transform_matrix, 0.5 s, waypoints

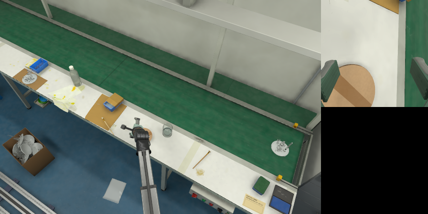R 772 689 104, 43 62 -65, 78 11 62, 96. Base. Camera 162 116 1454, 50 30 -81, 53 -85 1
matrix: -0.458 0.776 0.434 0.772 0.774 0.107 0.625 0.689 0.438 0.622 -0.649 0.104; gripper: 0.096
base: 0.000 0.000 0.000

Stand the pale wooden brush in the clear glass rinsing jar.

matrix: 0.061 0.942 0.329 0.725 0.668 -0.284 0.688 0.814 0.742 0.178 -0.646 0.100
